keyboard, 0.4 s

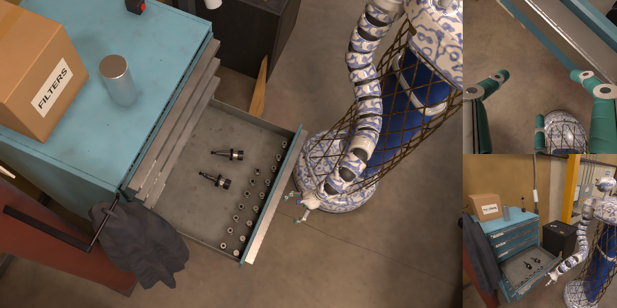R 334 1895 481, -48 86 -17, 7 23 97, 110, tips 0 -63 147, 54 31 147, -55 32 147. Camera 2008, 2 93 36, 100 -2 0

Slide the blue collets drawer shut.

> a24 r1 w12
